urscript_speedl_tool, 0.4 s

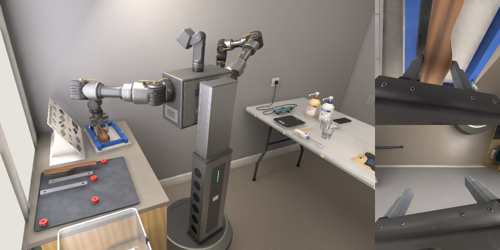R 268 569 1877, 0 100 0, -78 0 -62, 110. L -533 796 1429, 8 100 5, 83 -10 54, 57. Base. Camera 869, 2 45 89, 100 -4 0

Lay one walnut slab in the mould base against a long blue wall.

speedl(in_tool([0.000, 0.000, 0.000, 0.00, 0.00, 0.00]), a=5) # right
rq_move(0) # right
speedl(in_tool([0.002, -0.002, 0.024, 0.00, 0.00, 0.00]), a=5) # left
rq_move(145) # left
set_base([0.000, 0.000, 0.000])
